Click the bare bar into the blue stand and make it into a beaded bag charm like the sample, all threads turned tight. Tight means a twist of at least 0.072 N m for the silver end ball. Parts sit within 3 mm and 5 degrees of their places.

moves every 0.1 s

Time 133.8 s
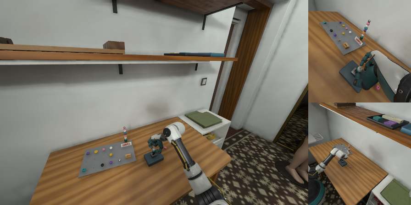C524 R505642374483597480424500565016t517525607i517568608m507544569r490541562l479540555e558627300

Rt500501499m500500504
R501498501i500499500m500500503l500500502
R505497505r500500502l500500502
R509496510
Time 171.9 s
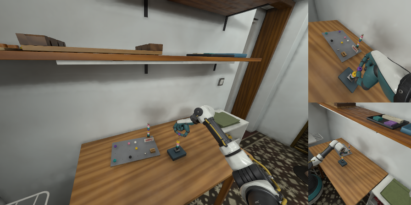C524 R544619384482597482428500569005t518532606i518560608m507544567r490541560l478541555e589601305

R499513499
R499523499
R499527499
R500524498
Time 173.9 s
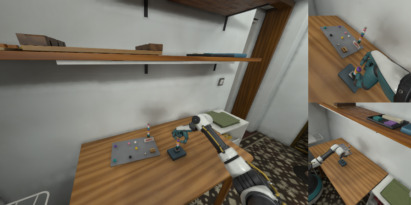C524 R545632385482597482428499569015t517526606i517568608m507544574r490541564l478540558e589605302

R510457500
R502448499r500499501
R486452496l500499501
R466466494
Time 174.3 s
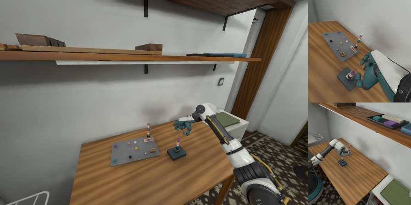C524 R544614385482597482428499570015t517526606i517568608m507544574r490540566l479540559e589599306

R451482492
R444494490
R441498489
R441498489500499500500
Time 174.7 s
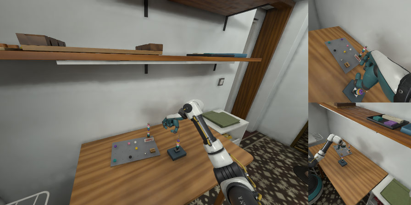C524 R524610381482597482428500570015t517526606i517568608m507544574r490540566l478539559e573607311

R441498489
R441498489
R442498489
R443500489
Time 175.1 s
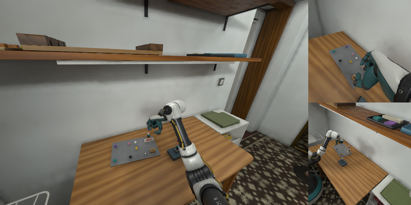C524 R499610377482597482428499569015t517526606i517568608m507544574r490540566l478539559e547615313

R443505490500499500500
R445514490
R450524491
R456533491
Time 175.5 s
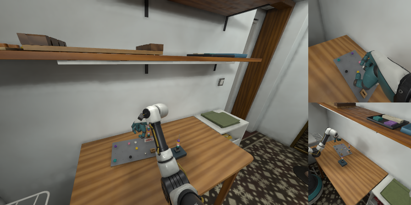C524 R477616373482597481427500568015t517526606i517568608m507544574r490540566l478539559e524619308

R458538491
R458540492
R459540492
R459541492500499500500
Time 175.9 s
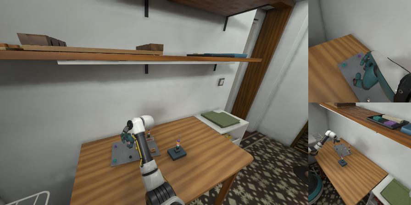C524 R460632371482597481427500568015t517526606i517568608m507544574r490540566l478539559e510623298

R460541492
R468536494
R480529495
R492519497
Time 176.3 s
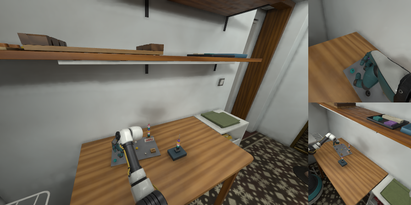C524 R447648368482596480426500567015t517526606i517568608m507544574r490540566l478539559e504624292

R498510498
R499504499
hold
hold
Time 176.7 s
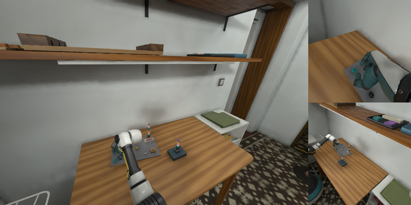C524 R447651368482596481426500568015t517526606i517568608m507544574r490540566l478539559e504625291

hold
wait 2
R501498500
hold
hold
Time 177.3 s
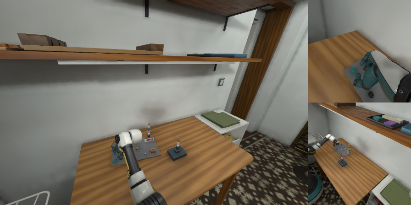C524 R447651368482596481426500568015t517526606i517568608m507544574r490540566l478539559e504625291

hold
R495510494
R491521491
R492523491
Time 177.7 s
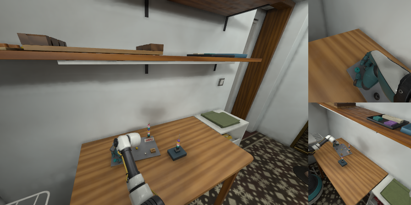C524 R445657366482596480426500568015t517526606i517568608m507544574r490540566l478539559e503626290

R497513496
R500505499
hold
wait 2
Rt500505500i500495500
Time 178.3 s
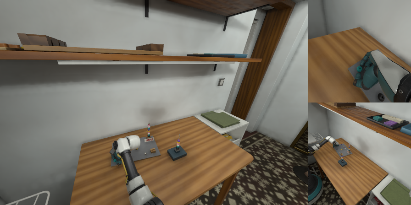C524 R445660366482596481426500568015t517526606i517568608m507544574r490540566l478539559e503626289

hold
Ri500495500
Ri500495500
Rt500501500i501495500
